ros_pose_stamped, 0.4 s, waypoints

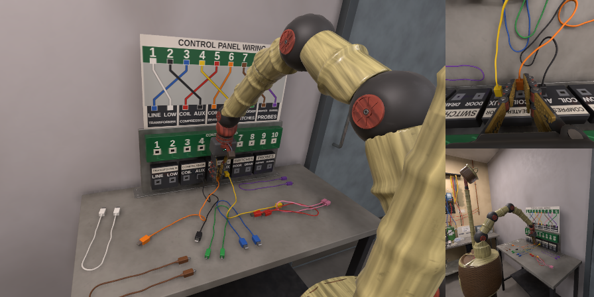R 763 101 90, 20 3 -98, -13 99 0, 18. Base. Camera -116 371 612, 87 -28 -40, -27 -96 8
pose: {position: {x: 0.7631, y: 0.1010, z: 0.0897}, orientation: {x: -0.065, y: 0.993, z: 0.007, w: 0.103}}
gripper: {position: 0.0180}
base: {forward: 0.0000, left: 0.0000, turn_left: 0.000}

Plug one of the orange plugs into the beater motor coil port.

pose: {position: {x: 0.7690, y: 0.1020, z: 0.0901}, orientation: {x: -0.060, y: 0.993, z: 0.008, w: 0.099}}
gripper: {position: 0.0000}
